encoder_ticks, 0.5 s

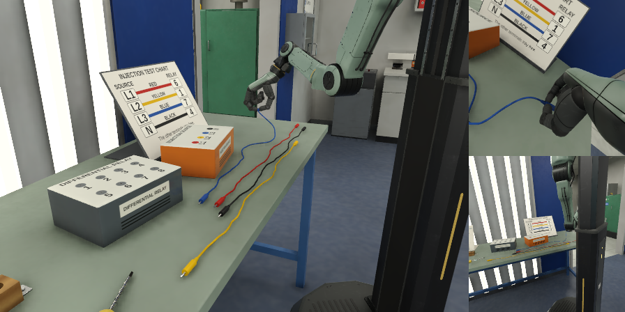R joints 77 19 88 32 -91 -49, 318 -486 79, 1 14 -99, 94 -35 -4, 0, tips 22 44 127, 25 68 130, 8 54 76, -14 52 68. Torso joints 754. Base. Camera 584 905 400, -11 -93 -34, -99 12 0
2925,2265,3045,2417,1011,1492,0,22,44,127,25,68,130,8,54,76,-14,52,68,754,0,0,2048

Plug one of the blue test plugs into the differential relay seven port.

2786,2246,3094,2481,929,1658,0,25,63,117,29,48,116,8,53,76,-14,52,68,754,0,0,2048
